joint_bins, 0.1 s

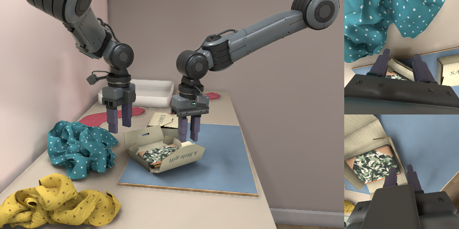R joints -8 21 -53 93 -15 -70 89, 194 -70 67, 1 0 -100, -34 -94 0, 26. L joints 23 11 -57 66 -54 -58 -60, 364 45 80, 0 0 -100, 28 -96 0, 53. Torso joints 786. Base. Camera -377 559 422, 67 -66 -32, -69 -72 3

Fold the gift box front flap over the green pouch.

131 127 124 121 130 131 125 70 128 128 128 128 128 128 128 143 128 128 128 128
